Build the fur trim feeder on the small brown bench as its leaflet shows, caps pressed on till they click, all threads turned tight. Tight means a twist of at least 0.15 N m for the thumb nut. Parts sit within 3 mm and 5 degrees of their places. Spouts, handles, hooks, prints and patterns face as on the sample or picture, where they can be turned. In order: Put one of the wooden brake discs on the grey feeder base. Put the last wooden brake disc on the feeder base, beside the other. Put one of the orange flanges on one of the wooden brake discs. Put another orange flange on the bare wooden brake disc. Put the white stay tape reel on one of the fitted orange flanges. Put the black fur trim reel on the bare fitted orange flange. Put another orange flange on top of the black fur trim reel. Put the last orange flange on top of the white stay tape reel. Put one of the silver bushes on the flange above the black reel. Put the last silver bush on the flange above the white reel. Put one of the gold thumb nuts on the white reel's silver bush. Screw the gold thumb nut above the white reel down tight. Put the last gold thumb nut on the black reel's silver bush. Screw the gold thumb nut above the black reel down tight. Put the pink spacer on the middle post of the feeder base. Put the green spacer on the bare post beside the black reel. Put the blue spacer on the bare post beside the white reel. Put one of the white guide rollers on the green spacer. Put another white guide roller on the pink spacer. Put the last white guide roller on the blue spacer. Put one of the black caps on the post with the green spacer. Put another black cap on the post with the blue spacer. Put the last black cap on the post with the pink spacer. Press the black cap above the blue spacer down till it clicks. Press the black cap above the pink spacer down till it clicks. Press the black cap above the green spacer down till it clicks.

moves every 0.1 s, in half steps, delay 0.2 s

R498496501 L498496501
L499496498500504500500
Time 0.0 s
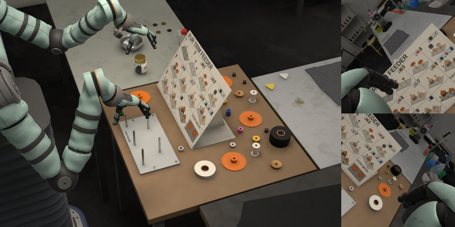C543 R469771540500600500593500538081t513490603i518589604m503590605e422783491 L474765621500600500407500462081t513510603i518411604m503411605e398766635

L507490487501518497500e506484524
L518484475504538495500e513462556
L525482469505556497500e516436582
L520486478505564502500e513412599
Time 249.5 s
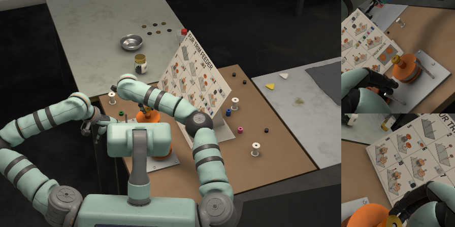C543 R478828612501600501570499571021t510522604i519555605m503556605e523791551 L448823568500600500408500460081t513511603i518411604m504411606e362797531

R501496497500518500500
hold
R502496495500502500500
hold
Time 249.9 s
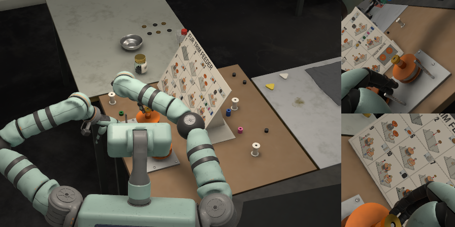C543 R478827612500600500582500557021t514522604i518555605m503555605e516790549 L448823568500600500408500460081t513511603i518411604m504411606e362797531

Rt503515496i499490497m500497499
Rt501505499i500496499m500499500
Rt500499500i500501500m500501500
Rt500499500i500501500m500501500
Rt500498500i500501500m500502500
Rt500498500i500502500m500502500
Rt500494500i500505500m500506500
Rt499491500i499511500m500509500
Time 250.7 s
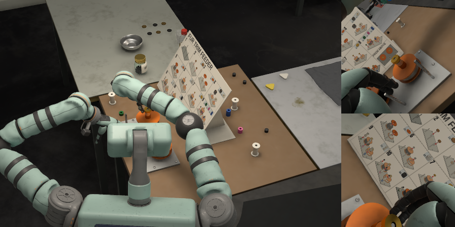C543 R478827612500600500583500556025t515520604i519558605m503558605e516790549 L448823568500600500408500460081t513511603i518411604m504411606e362797531

Rt498492500i499508500m501508500
hold
hold
hold
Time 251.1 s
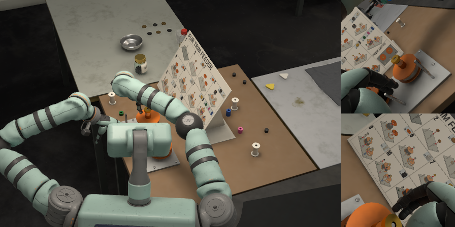C543 R478827611500600500583500556042t514512604i518567605m503567605e516790549 L448823568500600500408500460081t513511603i518411604m504411606e362797531

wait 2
R504496495
R505498497500496500500
R505498497500476500500
R503496496500450500500
R502496495501430502500
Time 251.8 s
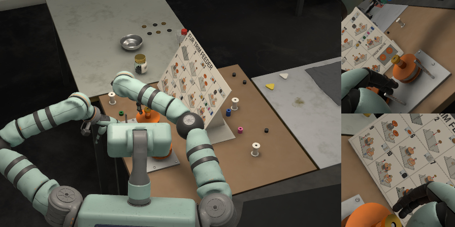C543 R478828612501600500581500559044t513511604i518568605m504568605e516790549 L448823568500600500408500460081t513511603i518411604m504411606e362797531

R503496496501418502500
R503496496498412501500
R503496496498412501500
R503498496500424500500
